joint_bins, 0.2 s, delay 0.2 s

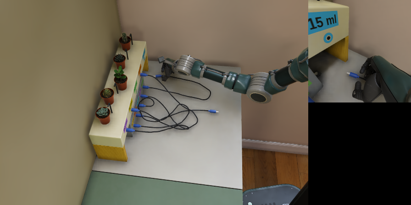R joints 15 23 29 69 -16 -56 81, 510 -606 24, 45 -6 -89, -13 -99 0, 13, tips 17 27 106, 17 67 108, 6 43 74, -10 40 66, -21 39 60. Torso joints 791. Base. Camera 633 421 1134, -4 -61 -79, -99 14 -5

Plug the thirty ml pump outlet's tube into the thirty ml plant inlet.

137 133 125 106 129 142 127 35 128 128 128 128 128 128 128 128 128 128 128 128 128 128 128 128 128 128 128
